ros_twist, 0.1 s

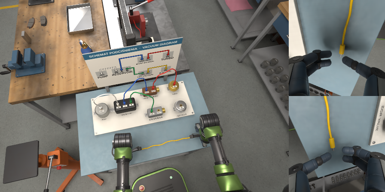R 358 -298 36, 23 -11 -97, 96 -11 24, 23, tips 0 -21 130, 12 20 130, -12 19 131. L 404 148 37, 27 5 -96, -96 10 -26, 23, tips 0 20 129, 12 -20 131, -12 -19 131. Base. Camera 255 85 1075, 39 -13 -91, -31 -95 0

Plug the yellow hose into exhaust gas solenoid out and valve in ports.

right_twist: {linear: {x: 0.000, y: 0.000, z: 0.000}, angular: {x: 0.00, y: 0.00, z: 0.00}}
right_gripper: {position: 0.023}
right_thumb: {thumb_x: 0.000, thumb_y: 0.000, thumb_z: 0.000}
right_index: {index_x: 0.000, index_y: 0.000, index_z: 0.000}
right_middle: {middle_x: 0.000, middle_y: 0.000, middle_z: 0.000}
left_twist: {linear: {x: 0.006, y: -0.002, z: -0.007}, angular: {x: -0.05, y: 0.02, z: -0.01}}
left_gripper: {position: 0.023}
left_thumb: {thumb_x: 0.000, thumb_y: 0.000, thumb_z: 0.000}
left_index: {index_x: 0.000, index_y: 0.000, index_z: 0.000}
left_middle: {middle_x: 0.000, middle_y: 0.000, middle_z: 0.000}
cmd_vel: {linear: {x: 0.000, y: 0.000}, angular: {z: 0.00}}
